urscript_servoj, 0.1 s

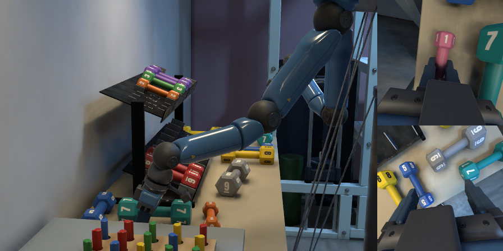R joints 42 -8 140 14 -106 -23, 369 -402 213, 47 -10 -88, -20 -98 0, 94. L joints 45 35 48 13 -67 -40, 544 614 24, 34 5 -94, 15 -99 0, 21. Torso joints 645. Base. Camera 14 1806 587, 30 -93 -21, -95 -31 0
servoj([0.7307, -0.1412, 2.4425, 0.2528, -1.8516, -0.4013]) # right
rq_move(0) # right
servoj([0.7846, 0.6077, 0.8323, 0.2293, -1.1623, -0.6984]) # left
rq_move(197) # left
set_torso([0.645])
set_base([0.000, 0.000, 0.0000])

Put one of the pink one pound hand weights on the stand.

servoj([0.7360, -0.1416, 2.4418, 0.2564, -1.8510, -0.4047]) # right
servoj([0.7831, 0.5775, 0.9848, 0.2201, -1.2782, -0.6684]) # left
rq_move(255) # left
set_base([0.000, 0.000, -0.0002])
